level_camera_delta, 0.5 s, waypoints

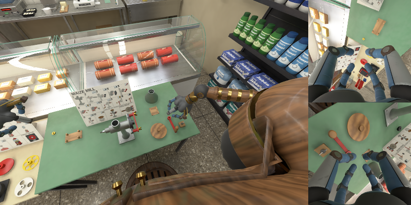R 131 751 432, -47 88 4, -49 -30 82, 36, tips 0 -28 179, 27 0 179, 0 28 179, -28 0 179. L -665 516 254, -32 91 27, 94 34 -3, 56, tips 0 38 179, 38 0 179, 0 -38 179, -38 0 179. Base. Camera 901, 0 82 57, 100 0 0

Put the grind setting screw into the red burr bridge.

R578540476513460452501t500500500i501500500m500500500r500500500 L500500500500500500501t500500500i500500500m500500500r500500500 B500500500
